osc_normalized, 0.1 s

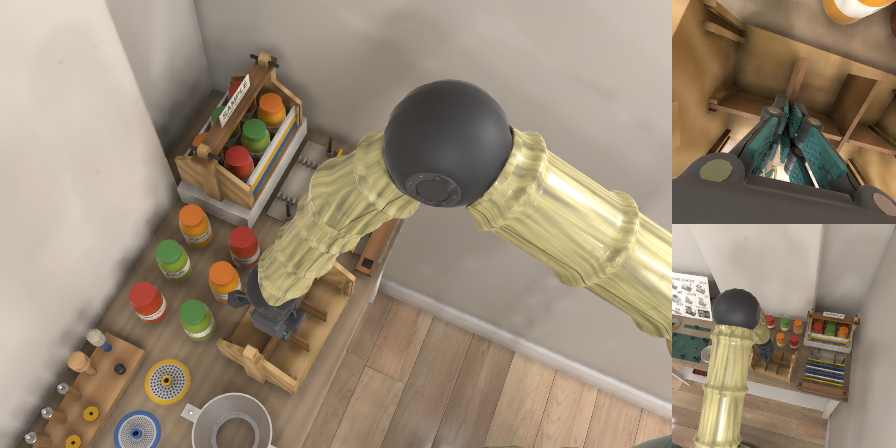R 707 -103 841, 0 0 -100, -2 -100 0, 4. Camera 497 171 2003, 17 -40 -90, -89 -46 4

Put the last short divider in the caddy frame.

[0.000, 0.000, 0.000, 0.000, 0.000, 0.000, 1.00]
